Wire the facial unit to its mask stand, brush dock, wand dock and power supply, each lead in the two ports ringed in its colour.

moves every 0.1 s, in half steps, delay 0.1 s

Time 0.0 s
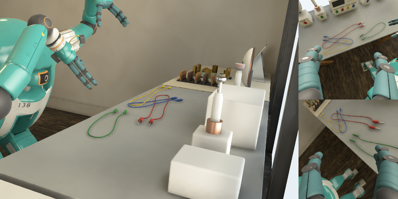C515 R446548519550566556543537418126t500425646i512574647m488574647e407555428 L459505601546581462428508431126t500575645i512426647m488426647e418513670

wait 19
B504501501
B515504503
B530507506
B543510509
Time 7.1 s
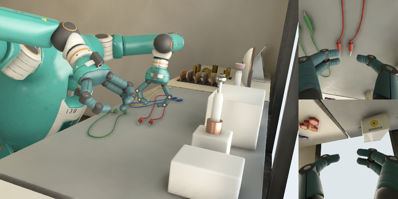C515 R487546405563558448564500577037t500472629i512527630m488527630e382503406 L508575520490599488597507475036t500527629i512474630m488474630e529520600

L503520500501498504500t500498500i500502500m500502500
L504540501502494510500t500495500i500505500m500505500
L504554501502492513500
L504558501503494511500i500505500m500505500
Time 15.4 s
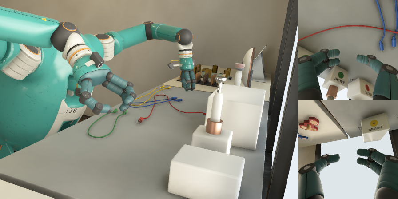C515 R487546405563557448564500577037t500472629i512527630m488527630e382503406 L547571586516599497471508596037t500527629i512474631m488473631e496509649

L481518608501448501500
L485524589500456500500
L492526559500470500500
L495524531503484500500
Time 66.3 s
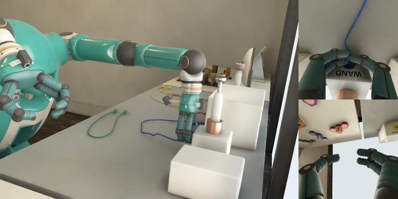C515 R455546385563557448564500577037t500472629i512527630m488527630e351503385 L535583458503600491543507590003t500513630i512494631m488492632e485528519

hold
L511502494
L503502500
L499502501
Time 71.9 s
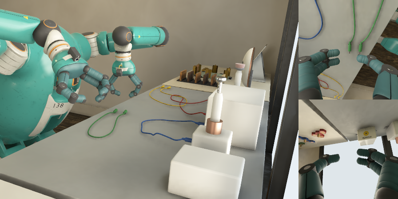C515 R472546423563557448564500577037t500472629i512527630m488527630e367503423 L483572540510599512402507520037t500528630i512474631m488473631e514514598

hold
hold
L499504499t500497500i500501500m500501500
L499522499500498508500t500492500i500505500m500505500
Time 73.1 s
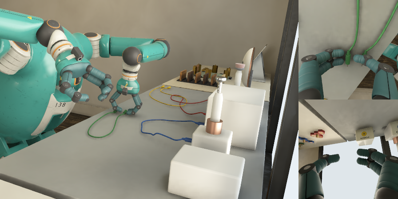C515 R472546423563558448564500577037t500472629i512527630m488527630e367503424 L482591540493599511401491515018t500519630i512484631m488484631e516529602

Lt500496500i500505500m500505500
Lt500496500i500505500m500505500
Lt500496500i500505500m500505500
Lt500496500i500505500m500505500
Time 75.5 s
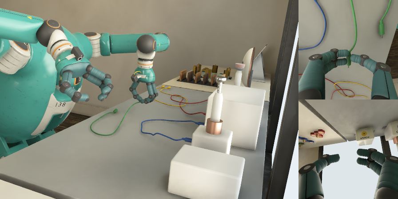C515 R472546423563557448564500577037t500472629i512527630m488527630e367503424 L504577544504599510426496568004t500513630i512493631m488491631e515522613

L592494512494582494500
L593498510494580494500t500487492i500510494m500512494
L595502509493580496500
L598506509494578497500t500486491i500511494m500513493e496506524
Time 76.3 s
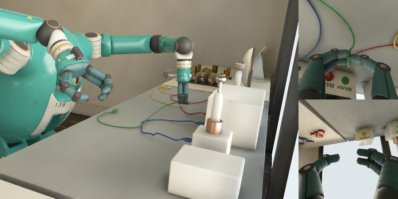C515 R472546423563557448564500577037t500472629i512527630m488527630e367503424 L547579547508599491527506596004t500513630i512493631m488491632e514526620

L562522488499518499500t500482488i500513491
L537514488500506497500
L515508493t500482487i500514491m500516490
hold
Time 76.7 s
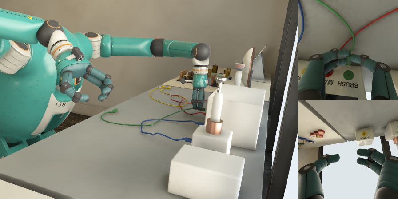C515 R472546423563558448564500577037t500472629i512527630m488527630e367503424 L559583545507599490538507592004t500513631i512493631m488491632e515529614

L500500500t500481486i500515490m500517489
hold
Lt500480485i500516489m500518489
hold
L506500500
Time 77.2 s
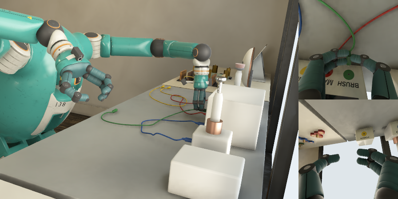C515 R472546423563558448564500577037t500472629i512527630m488527630e367503424 L559583544507599490538507592004t500513631i512493631m488491632e515529614

L518498498500502500500t500478483i500517488m500519487
L525496494
L527498490
L524500490t500477482i500518487m500520486
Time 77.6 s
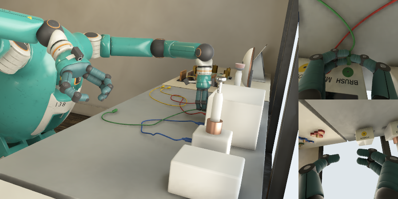C515 R472546423563558448564500577037t500472629i512527630m488527630e367503424 L563583544507599490539507592004t500513631i512493631m488491632e516529610

L521500490500500500500
L515500493
Lt500476481i500519486m500522486
hold
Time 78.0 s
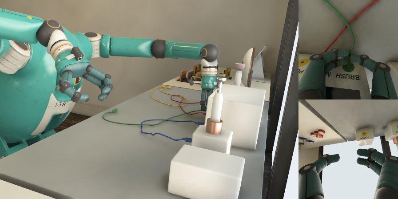C515 R472546424563557448564500577037t500472629i512527630m488527630e367503424 L566583542506599490539507592003t500513631i512494632m488491632e516529606

Lt500475480i500520485m500522485
hold
Lt500474478i500521484m500523484
L506500497
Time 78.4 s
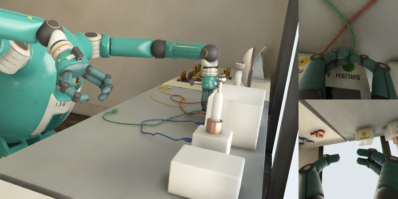C515 R472546424563558448564500577037t500472629i512527630m488527630e367503424 L567583542507599490539507592003t500513631i512494632m488491632e516529606

L514500494
L520500491t500473477i500522483m500524483
L524500490
L525498491
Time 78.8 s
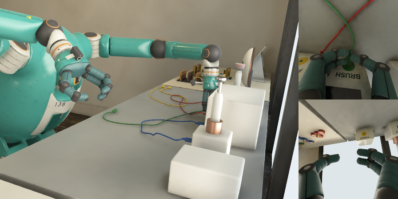C515 R471546424563557448564500577037t500472629i512527630m488527630e367503424 L568583542506599490539507592003t500512631i512494632m488491632e516529603

L523498491
hold
hold
L517502491
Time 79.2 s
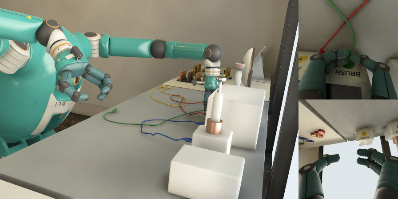C515 R471546424563557448564500577037t500472629i512527630m488527630e367503424 L569582541506599490539507592003t500512631i512494632m488491632e516529602

hold
L510502496
L500502500
L497502500
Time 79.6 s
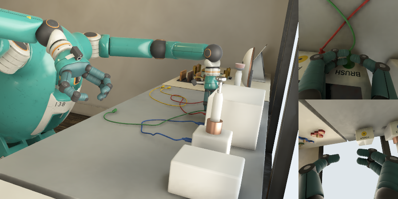C515 R472546424563557448564500577037t500472629i512527630m488527630e367503424 L569582541507599490539507592003t500512631i512494632m488491632e516529603

L497502500
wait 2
L499502499m500524482
L500502497t500481486i500513489m500515488
L501500499t500499494i500495496m500497495
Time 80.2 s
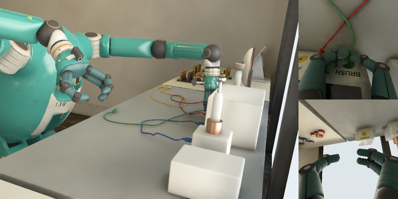C515 R472546423563558448564500577037t500472629i512527630m488527630e367503424 L569582541507599490539507592003t500512631i512494632m488491632e516529603

L497496500t500513499i500482498m500484498
L489484500t500516499i500479500m500482499
L475470503t500517501m500484501
L441460506500494500500t500508501i500492501m500493501e499472544
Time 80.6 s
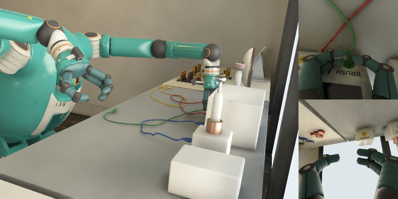C515 R472546423563558448564500577037t500472629i512527630m488527630e367503424 L567580541507599490539507592029t500524629i512478630m488478630e516528606

L408458508500484500500t500502500
L388464505500468500500t500499500
L381474504500456500500
L383482503499448501500t500499500
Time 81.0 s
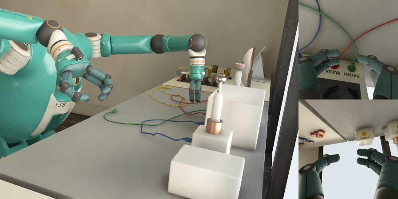C515 R472546424563557448564500577037t500472629i512527630m488527630e367503424 L547572542510599491523507597038t500528629i512473631m488473631e514523618

L384486501499442501500e495480517
L384492501501436501500e497480503
L385496500501434501500e500480489
L387500498500434503500
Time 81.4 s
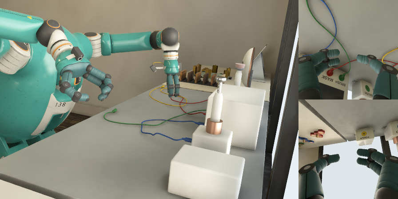C515 R472546423563557448564500577037t500472629i512527630m488527630e367503424 L522570543513599496479507598037t500528629i512473631m488473631e514519619

L388500500500432500500
L391502500500430500500
L392506498501430501500
L392510498501430501500
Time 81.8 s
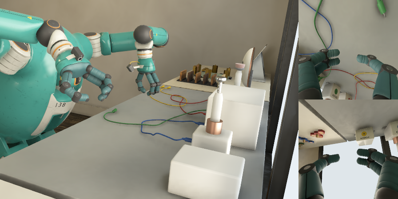C515 R472546423563557448564500577037t500472629i512527630m488527630e367503424 L498570543515599503435507576037t500528629i512473631m488473631e514516610

L395514498501430501500
L408518500501436501500e498490436
L422522499501444501500e497494443
L448522499499462501500e497502463
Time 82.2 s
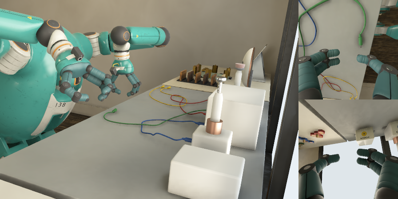C515 R472546423563557448564500577037t500472629i512527630m488527630e367503424 L477573543512599511407507537037t500528629i512473631m488473631e514514596

L472522500499480501500
L490512499500492500500
hold
hold
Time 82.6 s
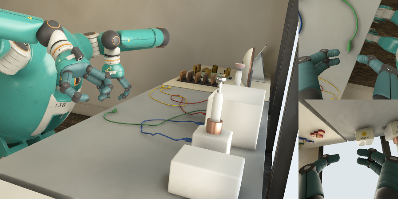C515 R472546424563557448564500577037t500472629i512527630m488527630e367503424 L471577543510599512403507523037t500528629i512473631m488473631e514515593

hold
L500518500499500499500t500495500i500505500m500505500
L501536499497500497500
L501548499499500496500i500505500m500505500
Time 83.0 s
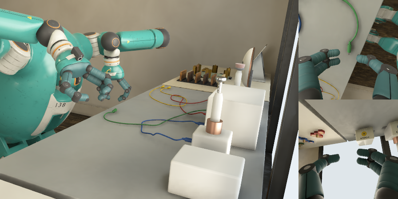C515 R472546423563557448564500577037t500472629i512527630m488527630e367503424 L471581543511599511403508523031t500524629i512476631m488476631e514518592

L500550497499500496500t500497500i500505500m500505500
L500544497499500496500i500505500m500505500
L501534499t500498500i500505500m500505500
L500522500t500497500i500505500m500505500
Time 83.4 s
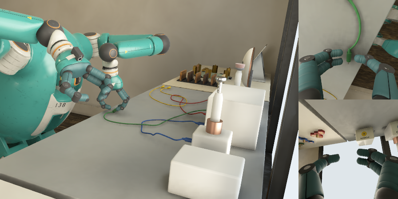C515 R472546423563558448564500577037t500472629i512527630m488527630e367503424 L472590542514598511403511523023t500522630i512482631m488482631e514524590

L500512500t500496500i500505500m500505500
L500504500t500496500i500505500m500505500
Lt500496500i500505500m500505500
Li500505500m500505500
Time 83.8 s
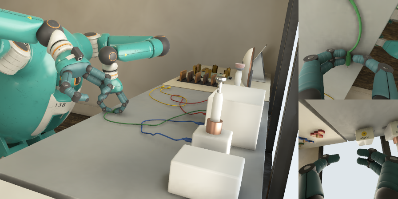C515 R472546423563557448564500577037t500472629i512527630m488527630e367503424 L471591542514598510403511523013t500517629i512487631m488487631e514525590

Lt500496501i500505500m500505500
Lt500496501i500505500m500505500
Lt500501501i500505500m500500499
Lt500497498i500504498m500504498
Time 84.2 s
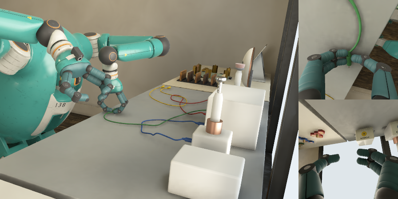C515 R472546423563557448564500577037t500472629i512527630m488527630e367503424 L472591542514598510403511523006t500515630i512492631m488491632e514525590

Lt500486491i500512492m500513492
Lt500477483i500518487m500520487
Lt500476481i500520485m500521485
Li500519486
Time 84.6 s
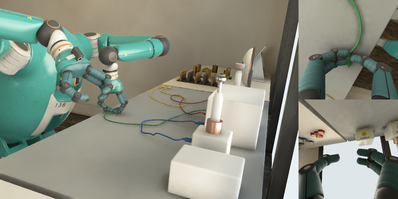C515 R472546423563558448564500577037t500472629i512527630m488527630e367503424 L472591542514598511403511523003t500513629i512494630m488492630e514525590

Lt500476481i500519486m500522485
L500496500
L503488503t500476481i500520486
L511474506500502500500
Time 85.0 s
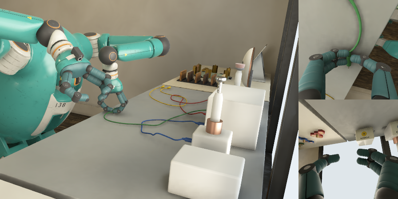C515 R472546423563558448564500577037t500472629i512527630m488527630e367503424 L472590543514598510403511523003t500513629i512494630m488492631e514524591

L528462517500508500500
L560456533500524500500
L584458549500540500500
L595468554500550500500e491478629
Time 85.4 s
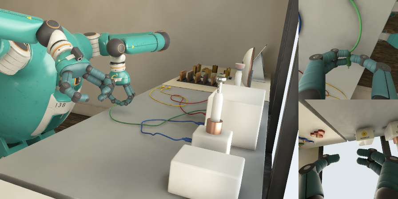C515 R472546423563557448564500577037t500472629i512527630m488527630e367503424 L484582549515599508409511539003t500513629i512494630m488492631e515519607

L598478554501556501500e481488625
L600484553503560500500e474494618
L600490553501560499500e467496605
L598492551501560499500
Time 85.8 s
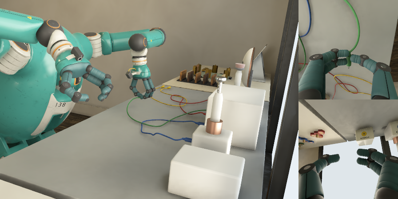C515 R472546423563558448564500577037t500472629i512527630m488527630e367503424 L505578561516599501433510573003t500513629i512494630m488492631e509517633

L599494550501562499500
L601496548503562500500
L601498548503560500500
L602500547501560499500
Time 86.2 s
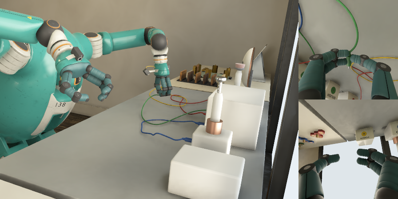C515 R472546423563558448564500577037t500472629i512527630m488527630e367503424 L526577571515599495471509595003t500513629i512494630m488492631e502517647

L604504546501560499500
L605506544501558499500
L608510541501554499500
L611514536503550497500e514512480
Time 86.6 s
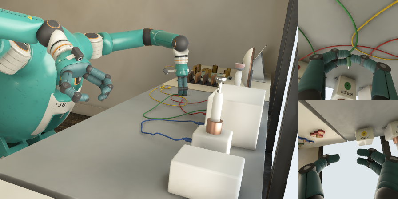C515 R472546424563558448564500577037t500472629i512527630m488527630e367503424 L549578581511599490512509599003t500513629i512494630m488492631e502519649

L608518530503546497500e522512466
L599518519503534497500
L585520508500520497500
L558520498500510497500
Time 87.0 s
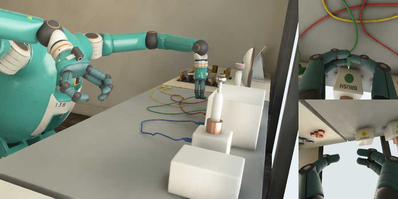C515 R472546423563558448564500577037t500472629i512527630m488527630e367503424 L571582585509599488537508593003t500513629i512494630m488492631e507523640

L532514495
L513506496501500499500
hold
hold
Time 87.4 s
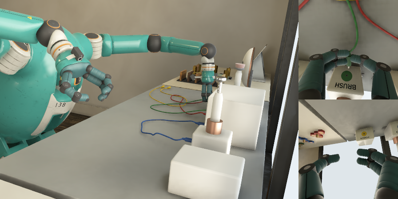C515 R472546423563557448564500577037t500472629i512527630m488527630e367503424 L575584585509599488538507592003t500513629i512494630m488492631e509525636

hold
L513496493501504504500
L522492486503508508500
L525494483503506508500
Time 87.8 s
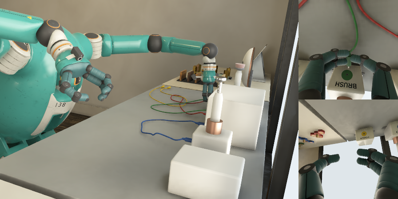C515 R472546424563557448564500577037t500472629i512527630m488527630e367503424 L577583583506599489540508591003t500513629i512494630m488492631e511526631

L527498487
L524500490
L520500491
L511500494
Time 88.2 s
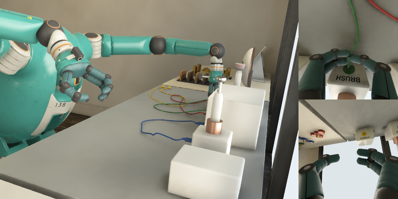C515 R472546424563558448564500577037t500472629i512527630m488527630e367503424 L582583581504599490541508591003t500513629i512494630m488492631e514527622

hold
hold
L511500494
L518500493
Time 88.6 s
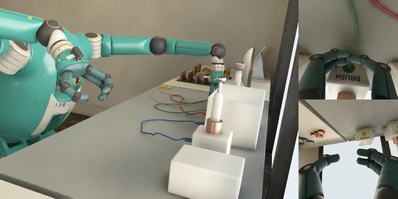C515 R472546424563557448564500577037t500472629i512527630m488527630e367503424 L583583581504599490541508591003t500513629i512494630m488492631e514527621

L521500490t500475480m500523484
L523500488
L520498488
hold
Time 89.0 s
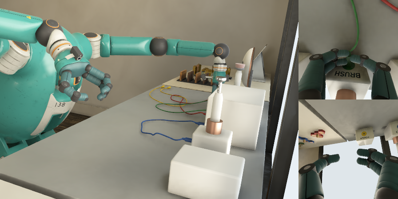C515 R471546424563557448564500577037t500472629i512527630m488527630e367503424 L585583580504599490541508591003t500512629i512494630m488491631e515527616

hold
L515502490
hold
L508500494
L499500499
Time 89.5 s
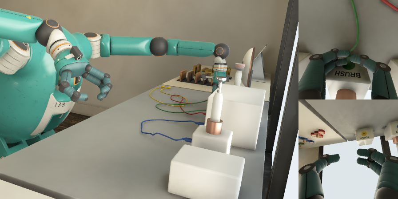C515 R471546424563557448564500577037t500472629i512527630m488527630e367503424 L585583580504599490541507591003t500512629i512494630m488491631e515527616

L496500499
hold
hold
hold
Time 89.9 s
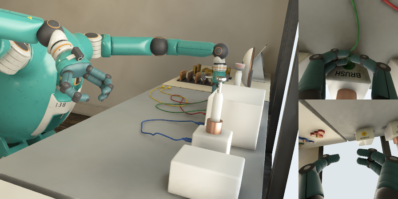C515 R472546423563558448564500577037t500472629i512527630m488527630e367503424 L585583580505599490541508591003t500513630i512494630m488492631e515527618

Lt500483488i500512491m500514489
L499500499t500499497i500494498m500496497
L497496500t500513501i500481500m500483499
L492484506t500516502i500479501m500481500
L482470521t500518503m500483501
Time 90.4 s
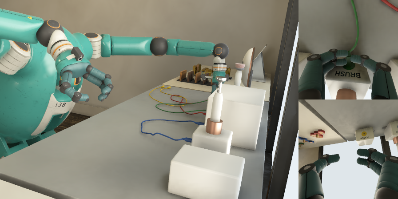C515 R472546423563558448564500577037t500472629i512527630m488527630e367503424 L584582580504599490541508591016t500518629i512485629m488484630e514527620

L465462553500494500500t500508501i500492500m500493500e477468578
L451460584500486500500t500502500i500498500e460466609
L443464604499474499500t500498498
L440474609499464499500
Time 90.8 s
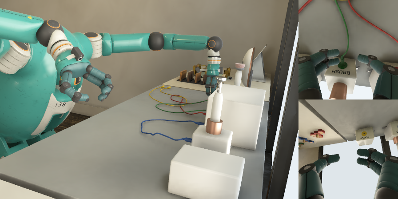C515 R472546423563557448564500577037t500472629i512527630m488527630e367503424 L576574594506599490534507594039t500529631i512473630m488473630e507520641

L442480611500456500500
L443486609500452500500
L445490608500448500500
L446494609500446500500
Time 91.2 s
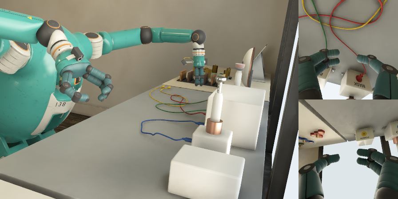C515 R472546423563558448564500577037t500472629i512527630m488527630e367503424 L563570617511599493501507600038t500528629i512473630m488473630e490515661

L446496609500444500500
L446500609500444500500
L449502607501442499500
L450504608501440499500e425480533
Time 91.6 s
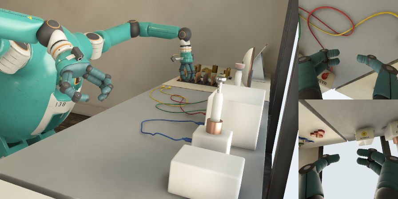C515 R472546423563557448564500577037t500472629i512527630m488527630e367503424 L552570641513599498460507591037t500528629i512473630m488473630e473508672

L449508607501440499500
L452514604501442499500
L456518594501446499500
L464522580501454499500
